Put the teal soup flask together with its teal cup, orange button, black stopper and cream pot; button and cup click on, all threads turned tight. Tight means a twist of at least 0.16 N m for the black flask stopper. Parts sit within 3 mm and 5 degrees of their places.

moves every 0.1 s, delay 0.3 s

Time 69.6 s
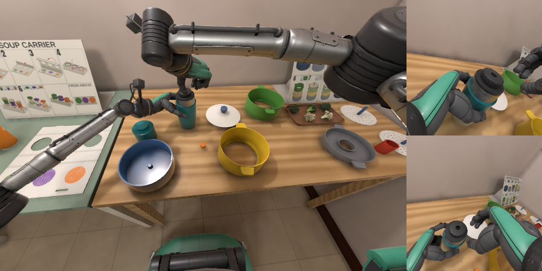C552 R491561346485594529567488573032t515524624i524570625m506571625r490540566l478539560e563520296 L485590356588547496495500400072t515497624i523410626m505410626r490457556l478458551e399571260 E495539

R510521481493485491500e518501495
R507527486491486490500
R506528487490486491500
R506529488490485492500
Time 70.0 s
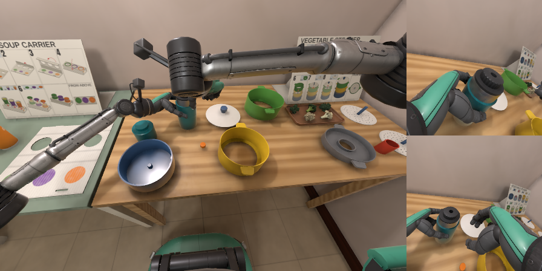C552 R497565334486595528547482586036t515521625i524572625m506572625r490540566l478539560e576520294 L485590356588547496495500400072t515497624i523410626m505410626r490457556l478458551e398571260 E495539

R506530489491485493500
R505533491493484494500e510509497
R504536493495483495500e510510497
R503536495497484497500e510512497
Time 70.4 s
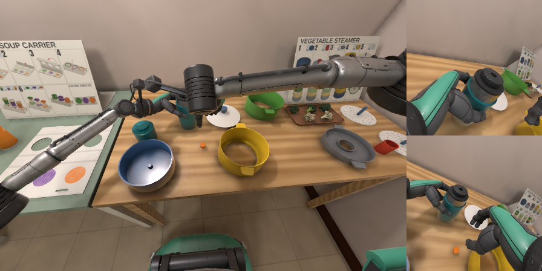C552 R500580328496599510522491597036t515521625i524572625m506572625r490540566l478539560e582524292 L485590356588547496495500400072t515497624i523410626m505410626r490457556l478458551e399571260 E495539

R502532497498486498500
R501521498499490499500
R500510499500495500500
R500503500
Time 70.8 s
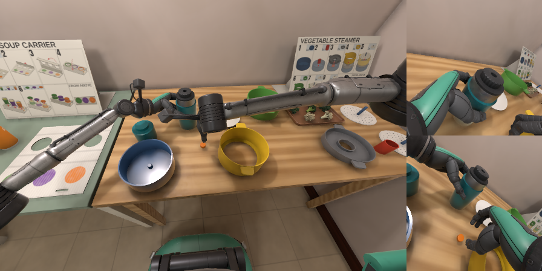C552 R502594325500600505500495600036t515521625i524572625m506572625r490540566l478539560e585527291 L485590356588547496495500400072t515497624i523410626m505410626r490457556l478458551e399571260 E495539

hold
hold
Lt502463495m501518497
hold
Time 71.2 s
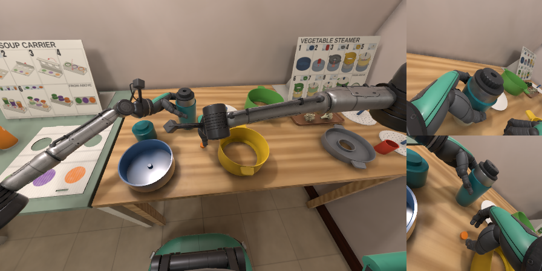C552 R502598325500600504493496600036t515521625i524572625m506572625r490540566l478539560e587530291 L485590356588547496495500400072t515497624i523410626m505410626r490457556l478458551e399571260 E495539

hold
R497506497
R495512496t500504500i500498500m500498500
R496513497t500506500i500495500m500495500
R499511499t500506500
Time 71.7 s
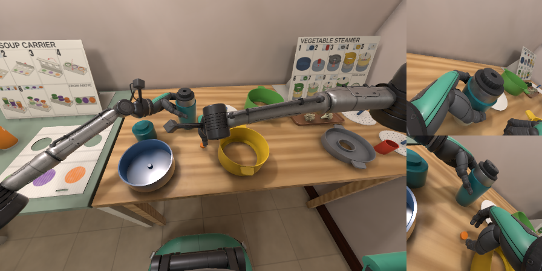C552 R502598325500600504493496600036t515521625i524572625m506572625r490540566l478539560e587530291 L485590356588547496495500400072t515497624i524410626m506410626r490457556l478458551e399571260 E495539

R500509499t500505500i500495500m500495500 L500499499
R500507499t500505500i500495500m500495500
Rt500505500i500495500m500495500
Rt500504500i500495500m500495500
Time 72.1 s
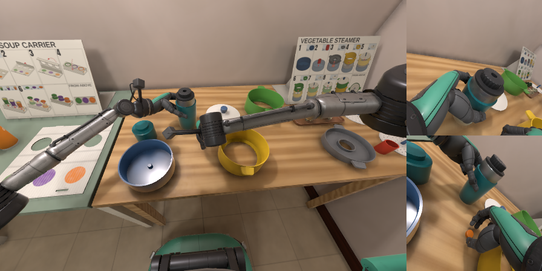C552 R500604324500600504493496600027t515526625i524568625m506568625r490540566l478539560e585533292 L485590356588547496495500400072t514497624i524410626m507410626r490457556l478458551e399571260 E495539

Rt500500499i500495500m500499500
Ri500497500m500501500
Rt500508498i500498499m500497499r500500499l501500499
Rt501516496i499496498m500494497r500500497l501500497 Lt504463495
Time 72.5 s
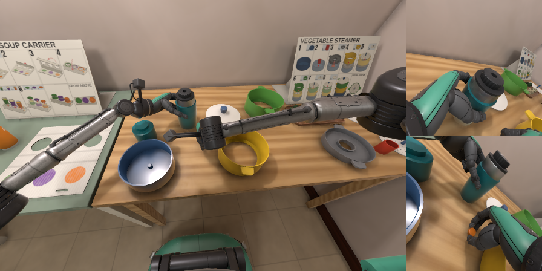C552 R500606324500600504493496600017t515531625i524562626m506563626r490540566l478539560e585534292 L485590356588547496495500400072t514497624i524410626m507410626r490457556l478458551e399571260 E495539

Rt501512497i499497498m500495498
Rt501511497i499495498m500494498r500500497l501500497
Rt501512497m499493498r500500497l501500497
hold
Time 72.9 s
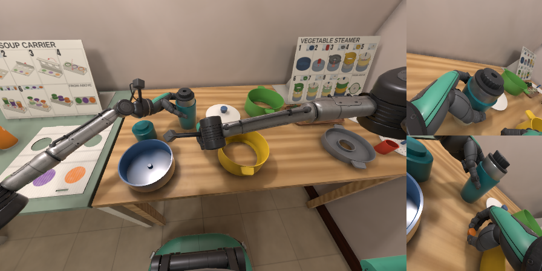C552 R500606324500600504493496600015t515532624i524562625m506563625r490540565l479539559e585534292 L485590356588547496495500400072t514497624i524410626m507410626r490457556l478458551e399571260 E495539

Ri499494498r500500497l500500498
Rt501513496m500493497r500500497l500500498
Rl500500498
Rr500501497l500501498
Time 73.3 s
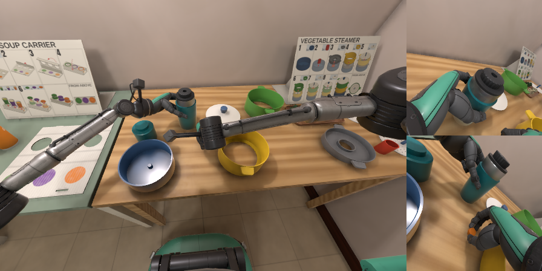C552 R500606324500600504493496600015t515533624i524562625m506563625r490540561l479539555e585534292 L485590356588547496495500400072t515497624i524410626m507410626r490457556l478458551e399571260 E495539

R500497500501499500500t501514495i499494498m500493497
R500485500500496500500i499493498l500501499e504489498
R500469500500493500500m500492497r500501499l500501499e509481495
R499457500500489500500t501515496e514477492
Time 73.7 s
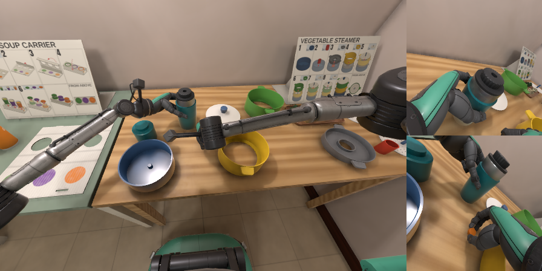C552 R500606324500600504493496600015t515533624i524561625m506563625r490540558l479539553e585534292 L485590356588547496495500400072t515497624i524410626m507410626r490457556l478458551e399571260 E495539

R499451501500486500500i498493498r499501499l500501499e517476489
R497449506499484500500t502515495r499501499
R494449511499483500500t502516495r500502499l500501500
R492452515499484500500
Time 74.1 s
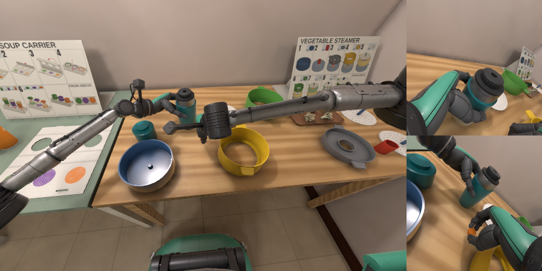C552 R500594324499600505483495598014t515533624i524561625m506563625r490541557l478541551e589528290 L485590356588547496495500400072t515497624i524410626m507410626r490457556l478458551e399571260 E495539

R490454520500484500500i499492497m500491496r500501500e500485497
R486460526500483500500e492488502
R483468531500483500500e485494507
R480483537500483500500e478502512
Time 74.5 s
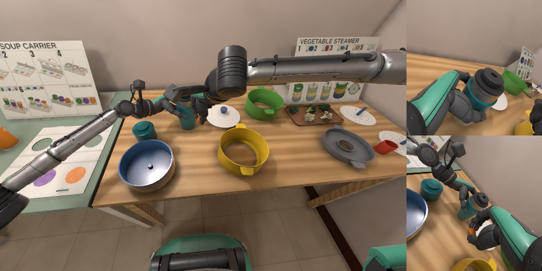C552 R498573329499600504460496591014t516533624i524562625m506563625r490543556l478542551e593520286 L485591356588547496495500400072t515497624i524410626m507410626r490457556l478458551e399571260 E495539

R479496542501483501500e474507514 Lt505462495
R480502539501485501500
R484503532501487500500
R490503518501492500500
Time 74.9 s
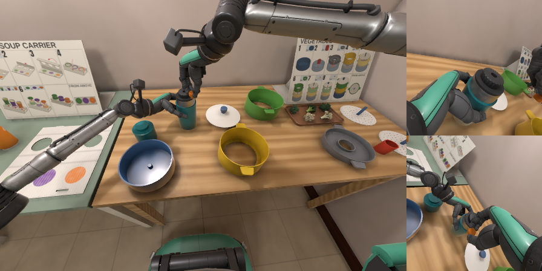C552 R491559342498600503438496578014t516533624i524561625m507562625r490543556l478542551e586517289 L485590356588547496495500400072t515497624i524410626m507410626r490457556l478458551e399571260 E495539

R496502507
Rt500517494i498493498m499492497
hold
R500500500500500500500
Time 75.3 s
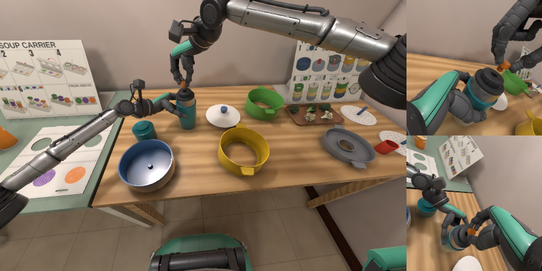C552 R484560356497600503425496566014t516533624i524561625m507562625r490543556l478542551e576520294 L485591356588547496495500400072t516497624i524410626m507410626r490457556l478458551e399571259 E495539

R500500500
hold
hold
R501503498
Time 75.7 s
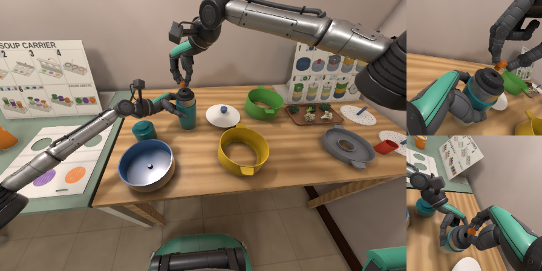C552 R484560357497600503424495565014t516533624i523562625m506563625r490543556l478542551e575521294 L485590356588547496495500400072t516497624i524410626m507410626r490457556l478458551e399571260 E495539

R502506497
R502506498t499516495i499491498 Lt503462495
R501503499
R500501499
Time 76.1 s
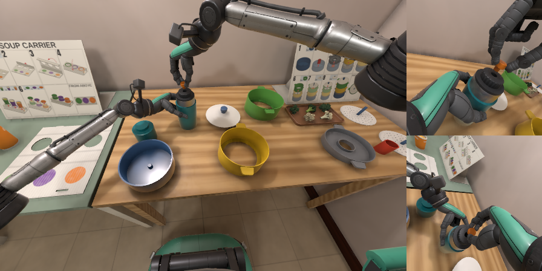C552 R484561356497600503424495565014t516533624i523562625m506563625r490543556l478542551e576521294 L485590356588547496495500400072t516497624i524410626m507410626r490457556l478458551e399571260 E495539

hold
hold
hold
hold
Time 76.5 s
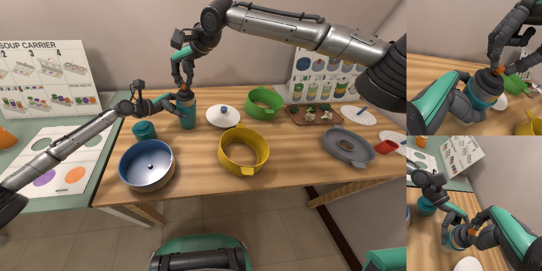C552 R484563356497600503424495565014t515533624i524561625m506563625r490543556l478542551e576522294 L485591356588547496495500400072t515497624i524410626m507410626r490457556l478458551e399571260 E495539

R500501499t502523491i498490496m500488495
R499503498t502524491i498489496
R500505498t503525490i498488495m500487494
R500505499
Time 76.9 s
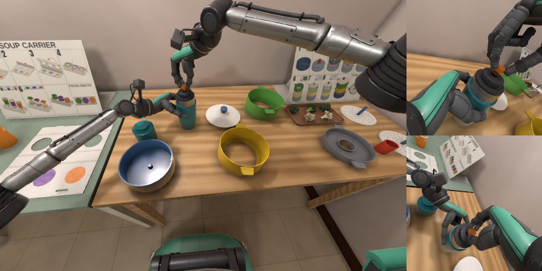C552 R484563356497600503424495565014t514533624i524561625m506563625r490543556l478542551e576522294 L485591356588547496495500400072t515497624i524410626m507410626r490457556l478458551e399571260 E495539

R500506499
R500506499
hold
R500505500
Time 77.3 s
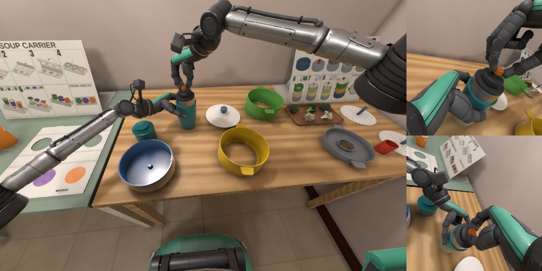C552 R484564356496600504424495565013t515533624i524560625m507562625r490543556l478542551e576523294 L485591356588547496495500400072t515497624i524410626m507410626r490457556l478458551e399571260 E495539

R500506500
hold
hold
hold
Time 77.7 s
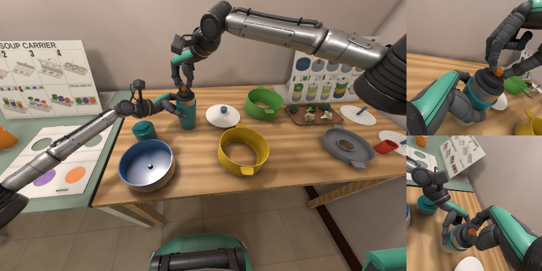C552 R484564356496600504424495565013t515533624i524560625m507562624r490543556l478542551e577523294 L485591356588547496495500400072t515497624i524410626m506410626r490457556l478458551e399571260 E495539

R500502500t501513496i499494498m499494498
R500499500t499500500i500499500m500499500
Rt500499500i500501500m500501500
R500498500t500499500i500502500m501502500
R500491499t500499500i500502500m500502500
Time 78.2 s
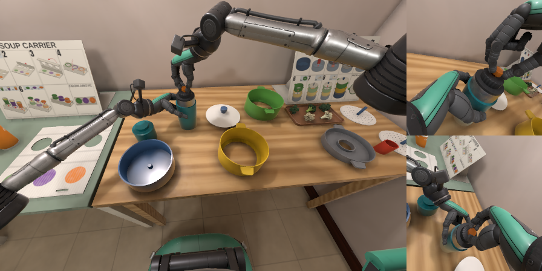C552 R484565356497600503424495565014t515532624i524560625m506562624r490543556l478542551e577523294 L485591356588547496495500400072t515497624i524410626m506410626r490457556l478458551e399571260 E495539

R500485499t500498500i500503500m500503500
R500487499t500493500i500506500m500506500r500498503l501498502
R500493499t500494499m500504500r500499503l500499503
R500497500r500498506l501498506
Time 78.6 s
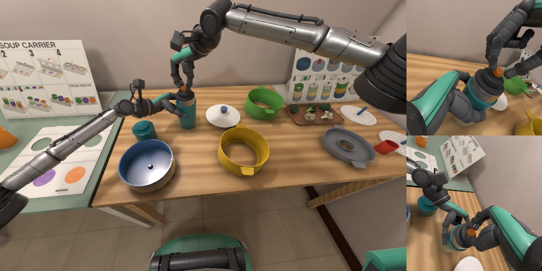C552 R484562356497600503424495565019t515530625i524563625m507565625r490543556l478542551e576522294 L485590356588547496495500400072t515497624i524410626m506410626r490457556l478458551e399571260 E495539

Rt500499500i499502500r500500504l500500504
Rr500499503l500500502
R501499499r500500502l500500502 Lt502462495
Rr500500502
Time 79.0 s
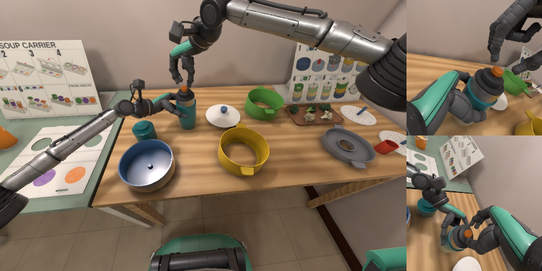C552 R484560356497600503424495565030t515524624i524568625m507569625r490541561l478540556e576521294 L485590356588547496495500400072t515497624i524410626m506410626r490457556l478458551e399571260 E495539

Rr500500502
Rr500500502l501500501
hold
Ri500501500
Rt515506500i501512501m500505502r500500501l500500501
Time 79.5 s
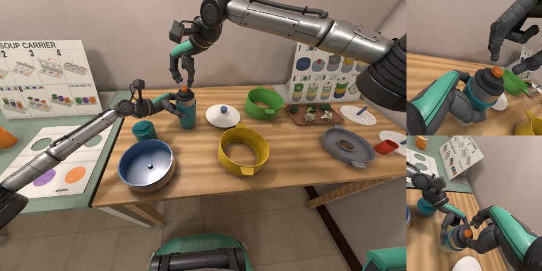C552 R484560356497600503424495565030t515524624i523569625m507569625r490541565l478540558e576521294 L485590356588547496495500400072t514497624i524410626m507410626r490457556l478458551e399571260 E495539

Rt539524493i502533497m500526505r500497515l500498505
Rt550544478i503555486m499558496r496522547l497506528
Rt536558462i502558473m498571479r492573549l488540544
Rt503559455i501539476r493602515l478575525
Rt490539469m498527481r496581486l483575498
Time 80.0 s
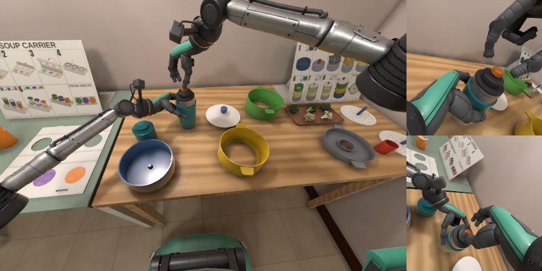C552 R484560356497600503424495565037t542537623i525592625m507586629r490538575l479538563e576521294 L485590356588547496495500400072t514497624i524410626m507410626r490457556l478458551e399571260 E495539

Rt492517485i500506494m499511490l494543484
Rt493506496i500503497r500510490l500515488 Lt504462495
R500500499t495502501r500503496l501505494
R499505500503504501500t496502501
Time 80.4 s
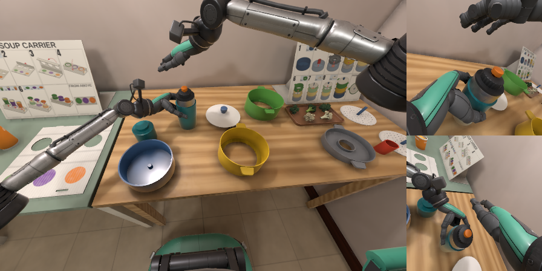C552 R484560356497600503424495565030t561601576i527641599m504650606r482640603l459615593e576521294 L485590356588547496495500400072t514497624i524410626m507410626r490457556l478458551e399571260 E495539

R498510502507508502500
R497513503509511504500t499500500
R497516503510513505500t500500499
R496517502510513506500
